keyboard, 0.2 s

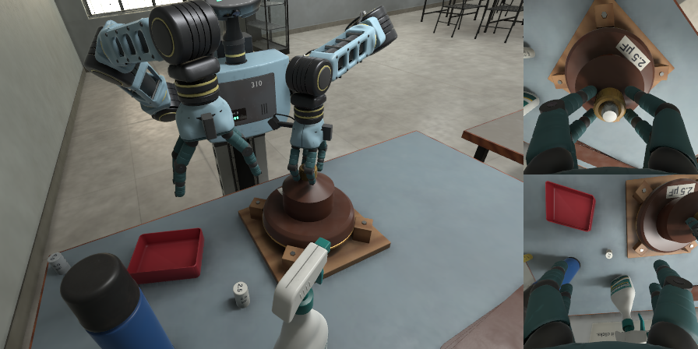R -102 281 405, 0 100 0, 94 0 33, 112, tips 19 -66 131, 19 66 131, -19 66 131, -19 -66 131. L 74 396 552, 0 100 1, 44 -1 90, 37, tips 19 26 131, 19 -26 131, -19 -27 131, -19 27 131. Base. Camera 1459, -5 58 81, 100 9 0

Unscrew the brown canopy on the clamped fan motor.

L> f1 s1 x10 thumb 0 -5 0 index 0 5 0 middle 0 5 0 ring 0 -5 0
